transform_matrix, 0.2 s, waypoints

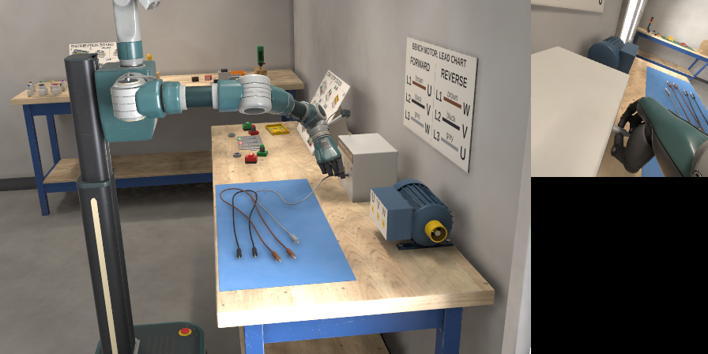R 679 -81 885, 33 -2 -95, -4 -100 1, 2, tips 17 35 106, 19 58 108, 6 45 62, -10 44 55, -22 42 51. Base. Camera 300 -1788 1502, 8 94 -33, 99 -9 -4
matrix: 0.945 -0.041 0.325 0.679 -0.036 -0.999 -0.023 -0.081 0.326 0.010 -0.945 0.885; gripper: 0.002; thumb: 0.017 0.035 0.106; index: 0.019 0.058 0.108; middle: 0.006 0.045 0.062; ring: -0.010 0.044 0.055; little: -0.022 0.042 0.051
base: 0.000 0.000 0.000

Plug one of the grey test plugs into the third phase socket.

matrix: 0.945 -0.041 0.325 0.678 -0.035 -0.999 -0.023 -0.080 0.326 0.010 -0.945 0.884; gripper: 0.004; thumb: 0.017 0.033 0.106; index: 0.018 0.060 0.108
